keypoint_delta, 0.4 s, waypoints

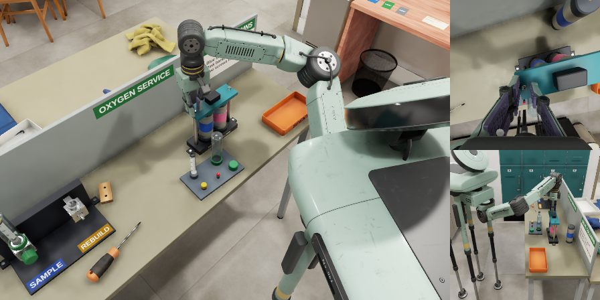R -74 767 789, 0 100 0, 86 0 51, 19. Base. Camera 961, 2 78 63, 100 -3 0

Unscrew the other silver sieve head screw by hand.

R501501499496499535500500465 B500500500
